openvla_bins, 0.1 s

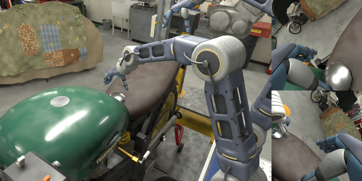R 156 -244 777, -5 83 55, -85 -33 42, 81, tips 13 -10 103, 18 89 104, 3 90 105, -11 90 102. L -82 -27 906, 0 77 63, 84 35 -43, 81, tips 13 10 103, 18 -89 104, 3 -89 105, -11 -90 102. Camera 1755, 5 -83 -55

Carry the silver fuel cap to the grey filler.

128 128 128 128 128 128 255 128 128 128 128 128 128 128 128 128 128 128 128 128 132 131 128 128 128 255 128 128 128 128 128 128 128 128 128 128 128 128
